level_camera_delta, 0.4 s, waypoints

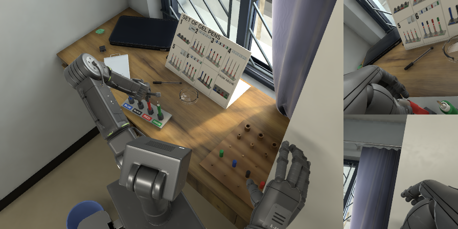R 124 525 248, 10 42 90, 58 -76 29, 81, tips 13 -10 103, 18 89 104, 3 90 105, -11 90 102, -24 88 86. L -202 1157 905, 0 100 0, 1 0 -100, 11, tips 13 -27 105, 20 -51 106, 5 -51 105, -8 -33 55, -18 -33 50. Base. Camera 2165, -7 82 57, 100 8 0

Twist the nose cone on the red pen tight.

R500500500500500500500t500500500 L499501499500478501489t500496500i500506499m500504499r500500500l500500499 B500500500
